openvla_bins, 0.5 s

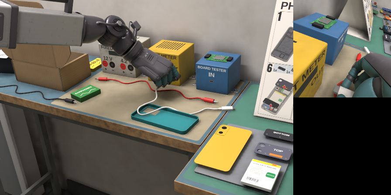R 58 -42 1108, 27 63 73, 85 20 -49, 0, tips 18 35 104, 19 61 105, 7 32 69, -8 28 63, -17 31 56. Base. Camera 505, -8 -88 -46

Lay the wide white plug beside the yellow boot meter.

135 123 139 128 127 130 0 128 128 128 128 128 128 128 128 128 128 128 128 128 128 128 128 128 128
